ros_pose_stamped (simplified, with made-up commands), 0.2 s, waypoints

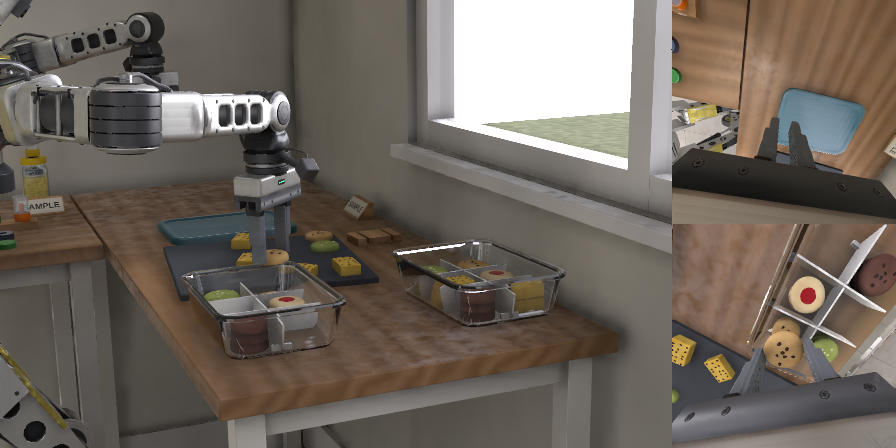R 366 -375 880, 1 1 -100, -86 -51 -1, 53. L 420 272 982, 0 0 -100, 99 -15 0, 15. Base. Camera -290 -1747 1268, 48 85 -22, 87 -49 -3
right_pose: {position: {x: 0.3662, y: -0.3749, z: 0.8796}, orientation: {x: -0.870, y: 0.494, z: -0.003, w: 0.005}}
right_gripper: {position: 0.0528}
left_pose: {position: {x: 0.4199, y: 0.2720, z: 0.9824}, orientation: {x: 0.757, y: 0.654, z: 0.002, w: 0.000}}
left_gripper: {position: 0.0151}
base: {forward: 0.0000, left: 0.0000, turn_left: 0.000}

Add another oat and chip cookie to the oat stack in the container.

right_pose: {position: {x: 0.3664, y: -0.3765, z: 0.8755}, orientation: {x: -0.869, y: 0.494, z: -0.002, w: 0.004}}
right_gripper: {position: 0.0507}
left_pose: {position: {x: 0.4201, y: 0.2720, z: 0.9822}, orientation: {x: 0.757, y: 0.654, z: 0.002, w: 0.000}}
